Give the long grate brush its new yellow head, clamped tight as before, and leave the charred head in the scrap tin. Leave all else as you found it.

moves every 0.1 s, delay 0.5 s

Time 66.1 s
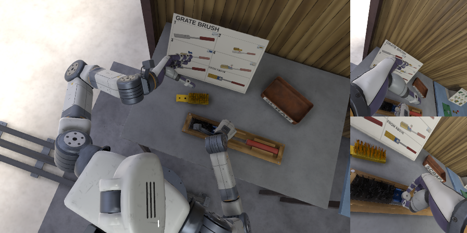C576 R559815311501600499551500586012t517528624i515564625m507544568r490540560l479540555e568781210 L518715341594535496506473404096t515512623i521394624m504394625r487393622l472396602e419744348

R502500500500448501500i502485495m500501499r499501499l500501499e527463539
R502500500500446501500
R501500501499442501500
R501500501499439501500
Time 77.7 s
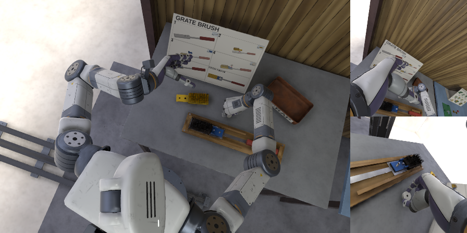C576 R571823333500600500402500482012t515528624i515565625m507545563r490542556l478542551e582749266 L518715341594535496506473404096t515512623i521394624m504394625r487393622l472396602e419744348

R499465499500499500500t500492500i500509500m500500506r500499506l500499503
R497461496500495500500m500500506r500499504l501499505
R488468487500480500500m500499505r500500503l501499504e510488497
R478481477500465500500m500499504r500500502e504492503
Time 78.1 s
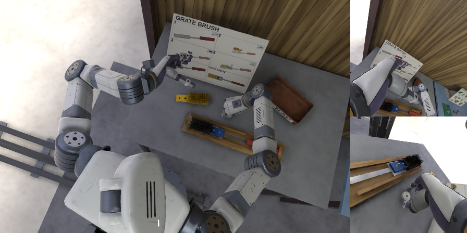C576 R571822333500600500402500482018t515524624i515568625m507545563r490542556l478542551e583749266 L518715341594535496506473404096t515512623i521394624m504394625r487393622l472396602e419744348

R471493470499455500500r500500502l500499502e499496505
R469499468499451500500r500500502
R470503469499451500500m500500501r500500502l500500501e497494508
R473508471499456501500r500500502e500486511
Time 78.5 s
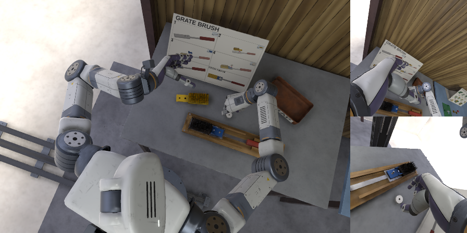C576 R570808332500600500403500477032t515515624i515579625m507544571r490540562l478540556e588746263 L518715341594535496506473404096t515512623i521394624m504394625r487393622l472396602e419744348

R482518479499470501500e498490510
R491527489499484501500
R497530496499494500500
R499526499
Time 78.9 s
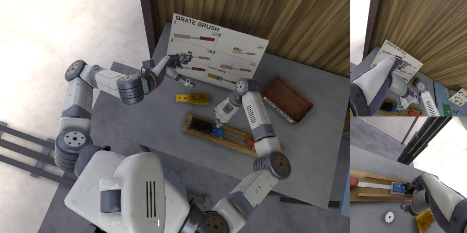C576 R559805320501600501435501424032t515514624i515579625m507543574r490540564l478539559e589744264 L518715341594535496506473404096t515512623i521394624m504394625r487393622l472396602e420744348

R499515500
hold
R500501500
hold
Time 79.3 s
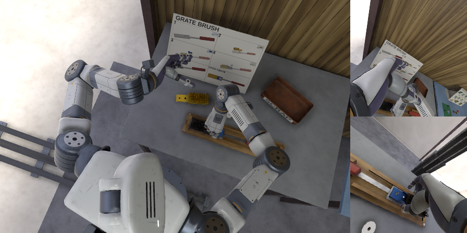C576 R553812313500600500467500406032t515514624i515579625m507543574r490540566l478539559e588741267 L518715341594535496506473404096t515512623i521394624m504394625r487393622l472396602e420744348

hold
hold
Rt500505500i500495500
R500499500500501500500
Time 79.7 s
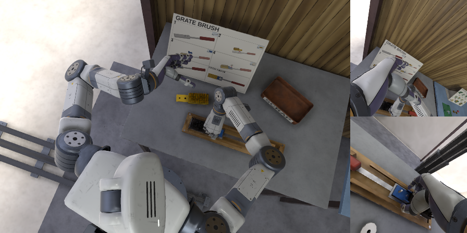C576 R552818313500600500468500405032t515514624i515579625m507543574r490540566l478539559e585744268 L518715341594535496506473404096t515512623i521394624m504394625r487393622l472396602e420744348

Rt500505500i500495500
Rt500504500i500495500
Rt500503500i500495500
Rt500503500i500495500
Rt500503500i500495500
Rt500499500i500499500
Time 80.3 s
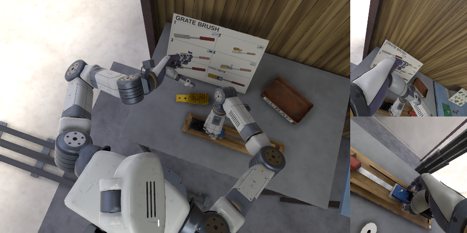C576 R552818312500600500467500406027t515518624i515575625m507543574r490540566l478539559e585744268 L518715341594535496506473404096t515512623i521394624m504394625r487393622l472396602e420744348

R500498500t500506499i501493498m500500499r500500499
R500495500t501513498i502487497m500500497r500500497l501500497
R500490500t501517496i502484495
R500487500i502485496m500500497r500500497
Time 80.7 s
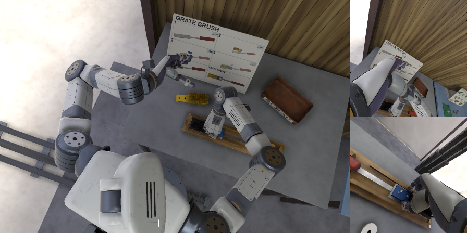C576 R552818313500600500467500406021t515521624i515570626m507543574r490540566l478539559e585744267 L518715341594535496506473404096t515512623i521394624m504394625r487393622l472396602e420744348

R500484500t501518496i502483496m500500497r500500497l501500498
R500484500t501517496m500500497l501500498
R500489500m500500497r500500497l500500498
R500495500m500500497l500500498
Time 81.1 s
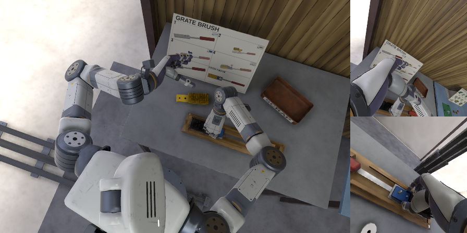C576 R552816312500600500467500406019t515522624i516568625m507543572r490540564l479539558e586744267 L518715341594535496506473404096t515512623i521394624m504394625r487393622l472396602e420744348

Rm500500497r500501497l500500498
hold
Rt502517496m500500497l500501498
hold
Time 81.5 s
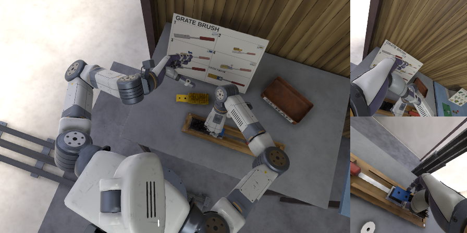C576 R552810312500600500467500406018t515523624i516568626m507543569r490540561l479539555e587742267 L518715341594535496506473404096t515512623i521394624m504394625r487393622l472396602e420744348

Rm500501498r499501499l500501499
hold
hold
R506493503500507500500m500501500r500502499l500501499
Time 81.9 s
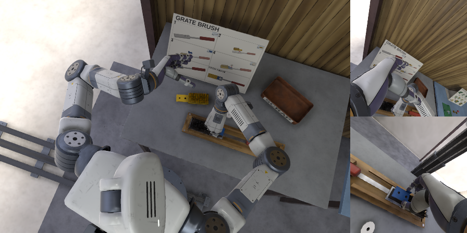C576 R553810312500600500467500406018t515523624i516568626m507543565r490540558l479539553e588741267 L518715341594535496506473404096t515512623i521394624m504394625r487393622l472396602e420744348

R515487508500515500500
R529489514500527500500
R538496519500537500500e511495489
R544500521500543500500e511496488
R545500522501545500500e510497488
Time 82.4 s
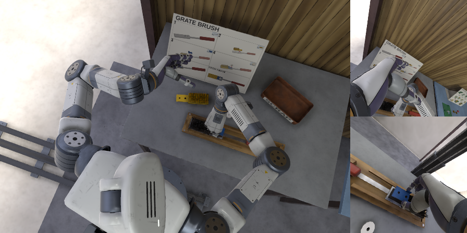C576 R553809313500600500464500407019t515523624i516568626m507545563r490542557l478541551e588741266 L518715341594535496506473404096t515512623i521394624m504394625r487393622l472396602e420744348

R545500521501545500500e509499488
R542502520501542500500e506500491
R534511517501534500500e501504496
R524522512500524500500
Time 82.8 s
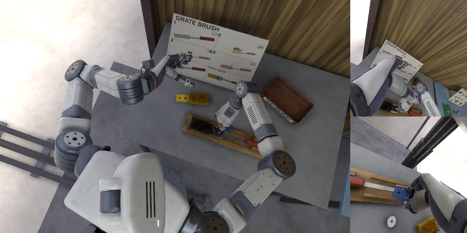C576 R565806319500600499431500428019t515523624i516568626m507545563r490543556l478542551e591739264 L518715341594535496506473404096t515512623i521394624m504394625r487393622l472396602e420744348

R512529506500513500500
R503528503
R499524501501500499500
R499518500
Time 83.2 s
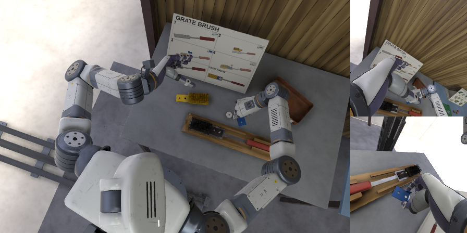C576 R583807327500600500402499481019t515523624i516568626m507545563r490543556l478542551e594739260 L518715341594535496506473404096t515512623i521394624m504394625r487393622l472396602e420744348

R500514500
R500511500
R500507500
hold
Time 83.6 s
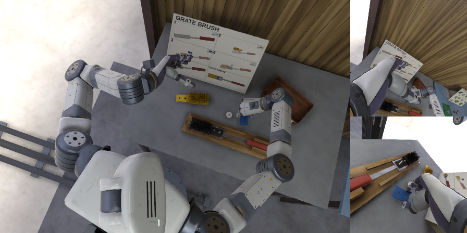C576 R587818330499600500400499497019t515523624i516568626m507545563r490543556l478542551e591742262 L518715341594535496506473404096t515512623i521394624m504394625r487393622l472396602e420744348

hold
hold
Rt501509498i500492498
R500499500t501500500i500499500
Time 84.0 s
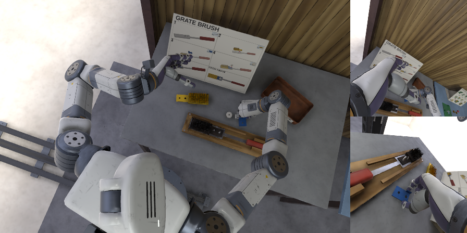C576 R587823330500600500400500497019t515523624i516568626m507545563r490543556l478542551e587745264 L518715341594535496506473404096t515512623i521394624m504394625r487393622l472396602e420744348

Rt500498500i500502500
R500497500t500496500i501504500
R500491500t499493500i500509500m500499503r500499502l500499501
R500482500i500507500m500499507r500500504l501498505
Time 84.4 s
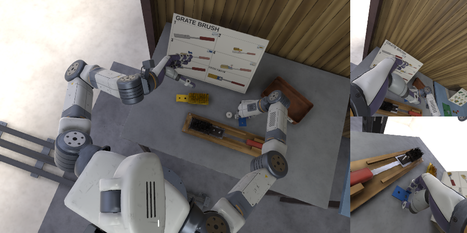C576 R587823330500600500400500497019t515523624i516568626m507545563r490543556l478542551e587745265 L518715341594535496506473404096t515512623i521394624m504394625r487393622l472396602e419744348

R500474500t500498500m500498507r500499503l500499504
R500469500t500501500m500500506r500498506l501498504e516486489
R500471500m500500505l501499504
R500480499r500499505l501500504
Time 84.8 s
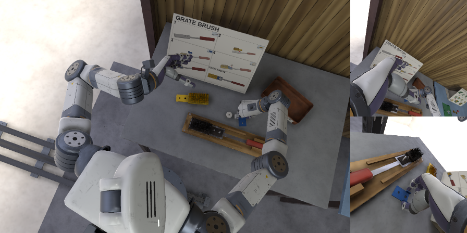C576 R587822330500600500400500497024t516519624i516572626m507545563r490543556l478542551e587745264 L518715341594535496506473404096t515512623i521394624m504394625r487393622l472396602e419744348

R500489500r500500502
Rr500500502
Rl500500501
hold
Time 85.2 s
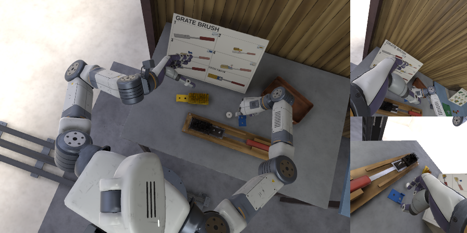C576 R587812330500600500400500497030t515516624i515578626m507544571r490541562l478539556e592741260 L518715341594535496506473404096t515512623i521394624m504394625r487393622l472396602e419744348

hold
Rt500499500i500501500m499500501
Rt500493501i501508501m499501512
Rt500483501i504518501m498511532
Rt500477499i506524499m499539546
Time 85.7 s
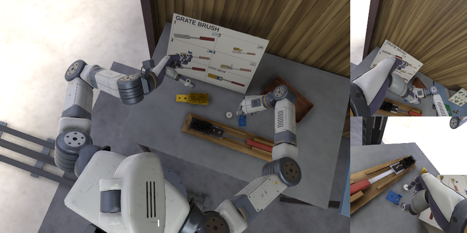C576 R587808330500600500400500497030t515516624i515578626m507544574r490540566l479539560e595739259 L518715341594535496506473404096t515512623i521394624m504394625r487393622l472396602e420744348

Rt500479498i507519498m501559536
Rm502549516
Rm502526502
hold
hold
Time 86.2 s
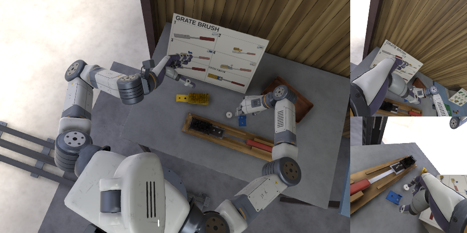C576 R587808330500600500400500497051t515504626i518592627m505549599r490540566l479539560e595739259 L518715341594535496506473404096t515512623i521394624m504394625r487393622l472396602e420744348

Rm500501500
hold
hold
hold
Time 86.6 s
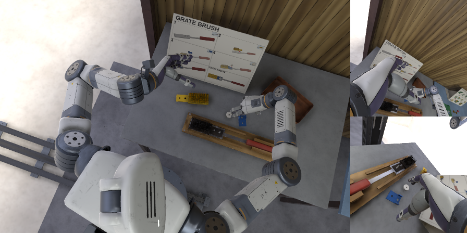C576 R587808330500600500400500497096t515488623i524605625m506605626r490540566l479539560e595739259 L518715341594535496506473404096t515512623i521394624m504394625r487393622l472396602e420744348

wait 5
R495491499500505500500t500515502i500489501m500490500
R488484497500513500500t500517502i500487501m500488500
R477486494500527499500i500488500m500489500
R466494491500539500500t500502500i500498500m500496500
R461498490500543501500t500501500i500498500m500495500e518501450
R462499490500543501500t500501500i500499500m500499500
R464499492501540500500t500499500i500501500m500499500
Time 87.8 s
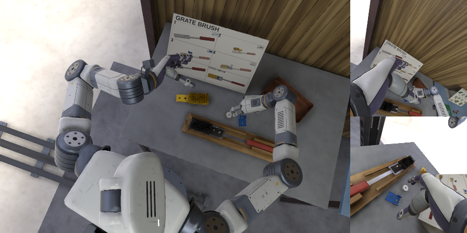C576 R586805330500600500400500501088t515496625i524598626m507600626r490540566l479539560e596739258 L518715341594535496506472404096t515512623i521394624m504394625r487393622l472396602e420744348

R466500492501536501500t500501500i500500499m500498500e503505475
R466500492501535501500i500499500e494520479
R466500492500536501500t500505500i500498500m500497500r500500499l500500499e483538482
R465500493500538500500t500500499m500499499r499500500l501500500e472551485
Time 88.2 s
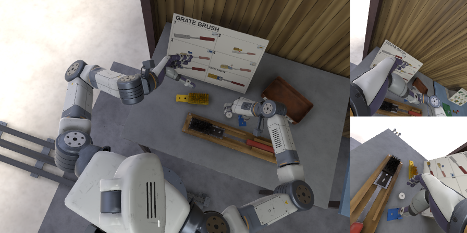C576 R573803326501600499414501551073t515503625i524591626m507592626r490540566l479539560e603740240 L518715341594535496506473404096t515512623i521394624m504394625r487393622l472396602e419744348

R464501492500541500500t500503500i500496500m500497499r500500499l500500499e463556493
R462501492500545499500t500498500i500499500m500501500r500500501l500500501
R465506493501542499500i500501500
R471515494501534499500
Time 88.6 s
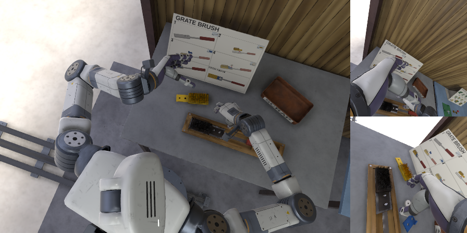C576 R559803323500600499450501587071t515504625i524590625m507590626r490540566l479539560e605742229 L518715341594535496506473404096t515512623i521394624m504394625r487393622l472396602e419744348

R482525495499521499500
R492529498499510499500
R499528500
R501526500
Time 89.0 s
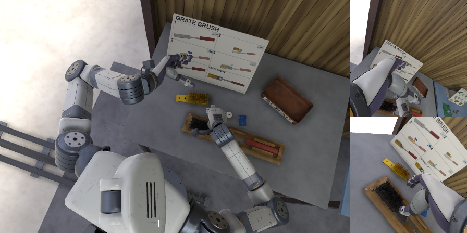C576 R544803319499600500507500600068t515506625i524588626m507589625r490540566l478539560e591763226 L518715341594535496506473404096t515512623i521394624m504394625r487393622l472396602e420744348

R500518499
R499509500
hold
hold
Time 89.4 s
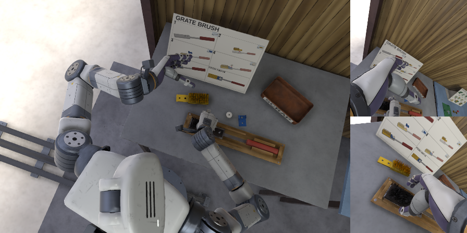C576 R538812318500600500533500594070t515505625i524589626m507590625r490540567l478539560e578774227 L518715341594535496506473404096t515512623i521394624m504394625r487393622l472396602e420744348

hold
R500500500t500503500i500496500m500495500
R498500500
Ri500496500m500495500
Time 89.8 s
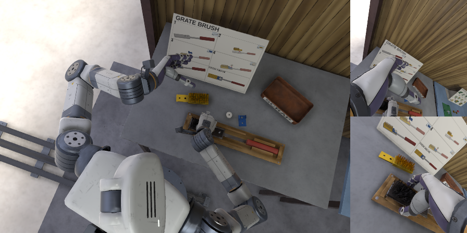C576 R537819318500600500532500595070t515505625i524589626m507590625r490540567l478539560e577776225 L518715341594535496506473404096t515512623i521394624m504394625r487393622l472396602e420744348

Rt500503500i500496500m500495500
Ri500496500m500495500
Rt500503500i500496500m500495500
Rt500503500i500495500m500495500
Rt500503500i500495500m500495500
Rt500503500i500495500m500501500
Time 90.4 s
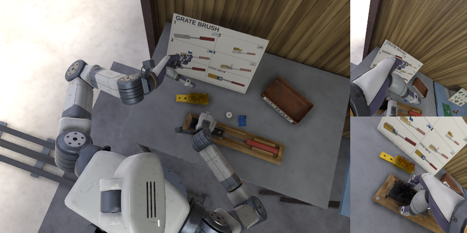C576 R537819318500600500532500595063t515507625i524585626m506585625r490540567l478539560e576776225 L518715341594535496506473404096t515512623i521394624m504394625r487393622l472396602e420744348

R500500499t500504500i500499500
Rt500504500
Rt500505500
R500498500t500504499i500496499m500497499r500500499l500500499
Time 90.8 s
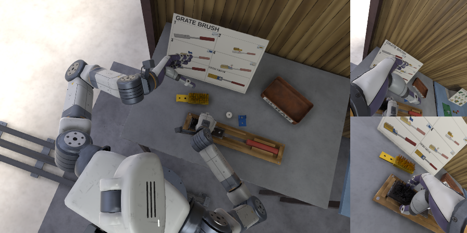C576 R537819318500600500532500595054t515510625i524580626m506579625r490540567l478539560e576776225 L518715341594535496506473404096t515512623i521394624m504394625r487393622l472396602e420744348

R500496500t501514498i499490499m500491498r500500497l500500497
R500493500t502525495i499484498m499486497l501500497
R500491500t502528493i499484497m499487496r500500497
R500487500t503530493i498483497m499486497r500500497l501501497e505495504
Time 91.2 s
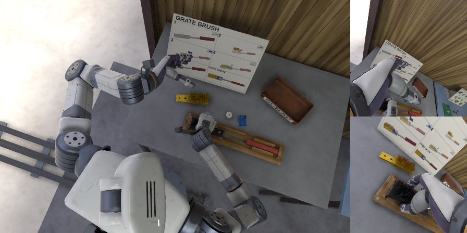C576 R537819318500600500532500595051t515514625i524579626m507580626r490540567l478539560e576776225 L518715341594535496506473404096t515512623i521394624m504394625r487393622l472396602e420744348

R500484500r500500497
R500484500r500500497l500500498
R500487500m500486496r500500497l500500498
R500491500
